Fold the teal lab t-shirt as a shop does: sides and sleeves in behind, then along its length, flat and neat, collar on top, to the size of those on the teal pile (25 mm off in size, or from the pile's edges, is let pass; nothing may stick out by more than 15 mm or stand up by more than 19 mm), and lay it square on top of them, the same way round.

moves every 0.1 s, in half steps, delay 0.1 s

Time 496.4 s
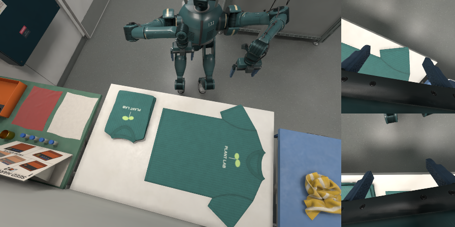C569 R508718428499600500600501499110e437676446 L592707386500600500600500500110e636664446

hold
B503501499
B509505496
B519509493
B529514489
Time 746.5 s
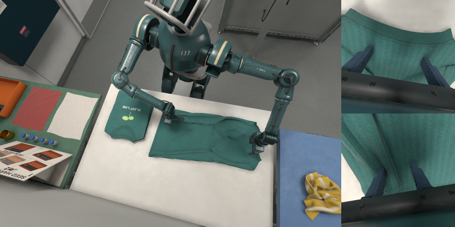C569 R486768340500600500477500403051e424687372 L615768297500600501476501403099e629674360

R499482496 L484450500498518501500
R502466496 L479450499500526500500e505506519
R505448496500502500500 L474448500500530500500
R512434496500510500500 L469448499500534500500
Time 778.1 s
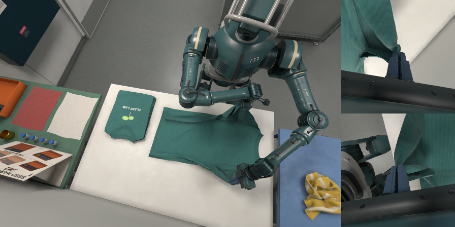C569 R594727353512597521479523405003e513674337 L568739243457585468494462408002e650682308

R505528519
hold
hold
R500500500
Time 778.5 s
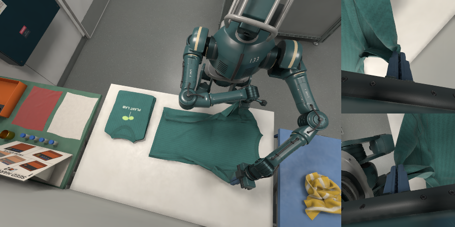C569 R594731356513596523479526406003e513677337 L568739243457585468494462408002e650682308

hold
hold
hold
hold
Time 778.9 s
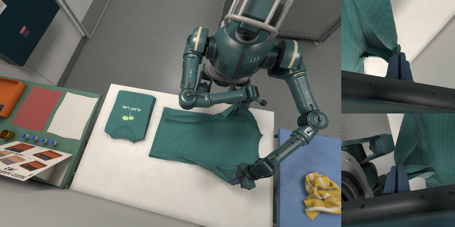C569 R594731356513596523479525406003e513677337 L568739243457585468494462408002e650682308

hold
hold
hold
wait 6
R506488482497500502500
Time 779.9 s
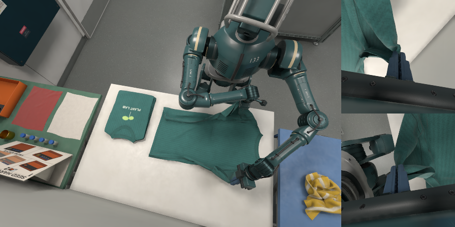C569 R594731356513596523479525406003e513677337 L568739243457585468494462408002e650682308

R513476465492500506500
R517472451489500506500
R515474445487500505500
R510478439485500507500
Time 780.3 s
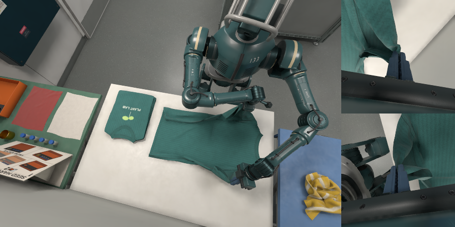C569 R597727348510598518478519404003e516673337 L568739243457585468494462408002e650682308

R506484437485502507500
R498492433485502507500
R493500429485500507500
R488508423485500507500
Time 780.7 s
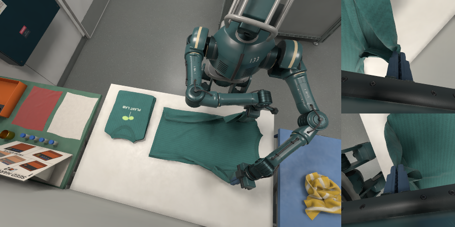C569 R597724332504600506477506403003e521668336 L568739243457585468494462408002e650682308

R486514420485500507500
R484520421485500507500
R484524424485500507500
R483534430488500504500
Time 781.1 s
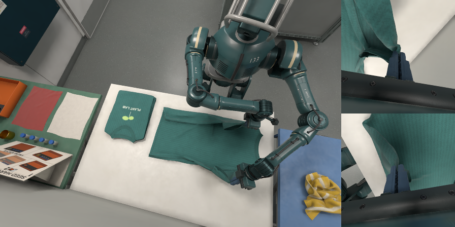C569 R594728316499600496477495403003e522667336 L568739243457585468494462408002e650682308

R484542434490500503500
R485550438488500501500
R487556444488500501500
R489558453491500502500
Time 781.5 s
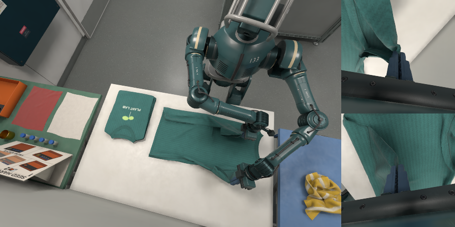C569 R591738303497599489477488403003e524672336 L568739243457585468494462408002e650682308

R491554459493500501500
R493554465493500501500
R494552469
R494550477496500501500
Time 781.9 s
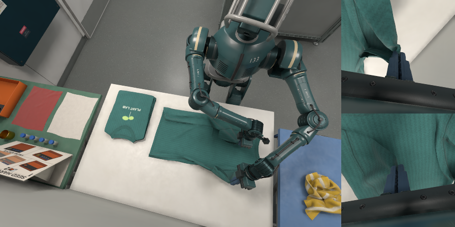C569 R589750295496599485477484404003e526679336 L568739243457585468494462408002e650682308

R495544481
R499526488
hold
hold
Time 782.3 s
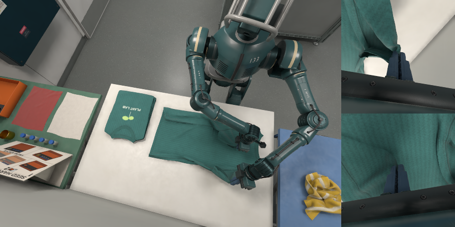C569 R588756292496599484477483404003e528682337 L568739243457585468494462408002e650682308

hold
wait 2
R493514501504500499500
R488528501509500498500
R486540501513500497500
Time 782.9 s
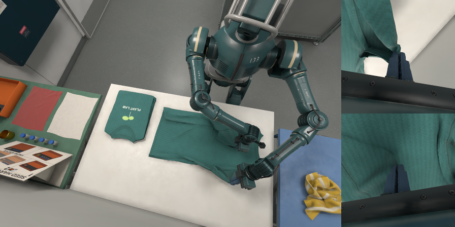C569 R587759293497599487477486404003e527684337 L568739243457585468494462408002e650682308

R488542501516500495500
R491540502516500495500
R493534501515500496510
R495522497509500498509
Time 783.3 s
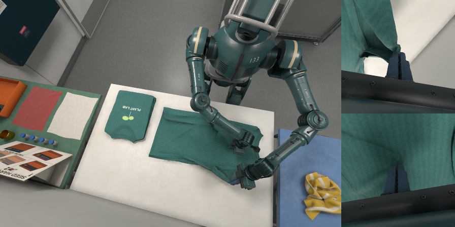C569 R585767293500600498477498403008e529690338 L568739243457585468494462408002e650682308

R497510492504500499513
R498500491
R497500490498500501516
R497500490
